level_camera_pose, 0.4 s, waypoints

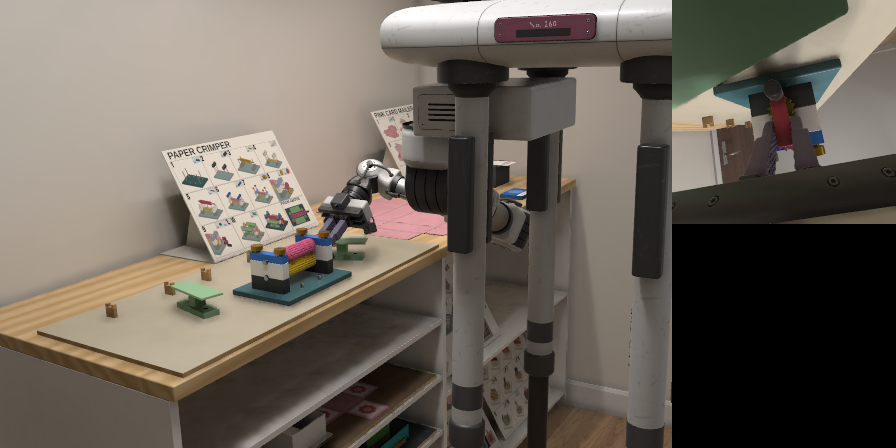R -43 442 1670, -50 51 -70, 82 1 -58, 17. Base. Camera 1381, -1 23 97, 100 4 0
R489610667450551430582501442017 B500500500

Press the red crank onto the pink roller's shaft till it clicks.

R489610667451551429582500443036
